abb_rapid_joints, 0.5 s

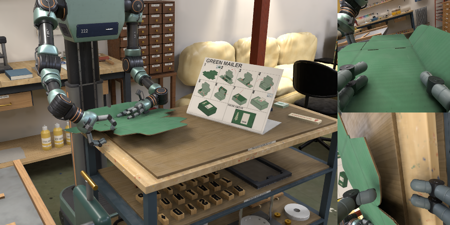R joints 37 14 40 63 -80 81, 625 -206 50, 20 75 -63, -11 -62 -77, 45, tips 0 -32 129, 12 30 131, -12 30 131. L joints -1 -4 76 75 -81 -32, 407 -19 34, 8 -97 -22, -95 -1 -30, 80, tips 0 49 145, 12 -47 147, -12 -48 147. Torso joints 848. Base. Camera 1881 -805 636, -77 55 -33, 58 82 0
T_ROB_R: MoveAbsJ [37.3,14.3,40.3,63.1,-80.1,80.7], vmax, fine, tool0;
T_ROB_R: g_MoveTo 44.6;
T_ROB_R: Set_thumb [0.0,-31.5,129.3];
T_ROB_R: Set_index [11.5,30.0,130.5];
T_ROB_R: Set_middle [-11.5,30.3,130.5];
T_ROB_L: MoveAbsJ [-1.5,-3.9,76.3,75.0,-81.4,-31.8], vmax, fine, tool0;
T_ROB_L: g_MoveTo 79.6;
T_ROB_L: Set_thumb [0.0,49.1,145.4];
T_ROB_L: Set_index [11.5,-47.5,146.6];
T_ROB_L: Set_middle [-11.5,-47.7,147.0];
Set_torso [848.2];
Set_base [0.0,0.0,0.0];

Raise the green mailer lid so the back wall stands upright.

T_ROB_R: MoveAbsJ [35.0,9.9,45.7,60.3,-78.7,83.9], vmax, fine, tool0;
T_ROB_R: Set_thumb [0.0,-31.4,129.6];
T_ROB_R: Set_index [11.5,29.8,130.2];
T_ROB_L: MoveAbsJ [-0.8,-3.9,74.7,74.3,-81.0,-32.2], vmax, fine, tool0;
T_ROB_L: g_MoveTo 81.1;
T_ROB_L: Set_thumb [0.0,49.9,145.5];
T_ROB_L: Set_index [11.5,-47.8,146.5];
T_ROB_L: Set_middle [-11.5,-48.7,146.0];
Set_base [-0.1,-0.1,0.0];
